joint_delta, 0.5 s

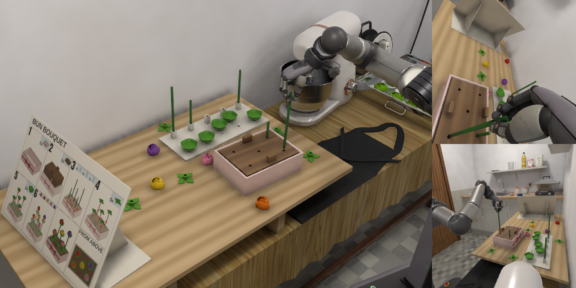R joints 141 101 69 129 -109 -97 50, 380 -359 381, 0 0 -100, 89 -46 0, 0, tips 12 33 104, 20 46 105, 5 44 105, -8 35 51. Torso joints 700. Base. Camera 1140 714 1167, -35 -72 -59, -91 42 2

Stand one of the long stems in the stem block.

R488517487512482517502500t499503499i500498500m500499499r500500500 B500500500
